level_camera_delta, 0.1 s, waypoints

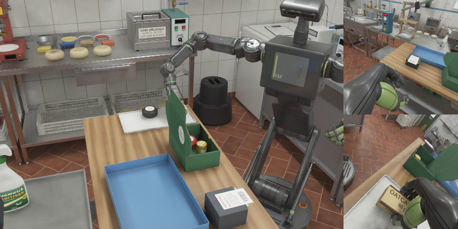R 34 874 1575, -1 100 -1, 40 0 -92, 47, tips 16 15 125, 21 77 126, 4 77 125, -12 76 122, -27 75 109. L 587 678 1054, -62 71 33, 47 0 88, 24, tips 15 -27 125, 21 -67 126, 4 -66 125, -12 -67 122, -28 -69 109. Base. Camera 1786, 0 50 87, 100 -1 0

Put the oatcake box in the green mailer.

R510443473500500500486t500511498i500494499m500497500r500499500l500499500 L501500500500500500499t500500500i500500500m500501500r500500500l500500500 B500500500
